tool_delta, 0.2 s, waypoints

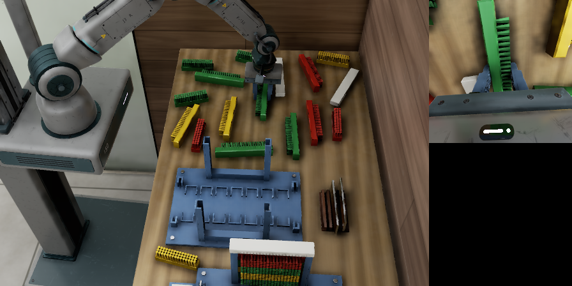R 107 1110 1172, -1 100 0, -99 -1 12, 33. Base. Camera 1928, -3 75 66, 100 4 0

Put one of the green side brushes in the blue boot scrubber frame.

R509503475500500500467
